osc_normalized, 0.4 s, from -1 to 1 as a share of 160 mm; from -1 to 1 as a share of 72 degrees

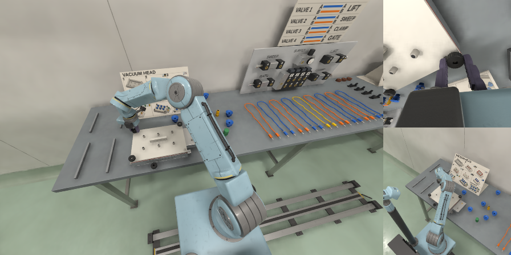R 534 370 78, 0 0 -100, 39 92 0, 29. Base. Camera 17 168 624, 65 -14 -75, -21 -98 0

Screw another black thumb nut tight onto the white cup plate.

[-0.044, 0.046, -0.001, 0.002, 0.001, -0.607, 0.43, 0.000, 0.000, 0.000]
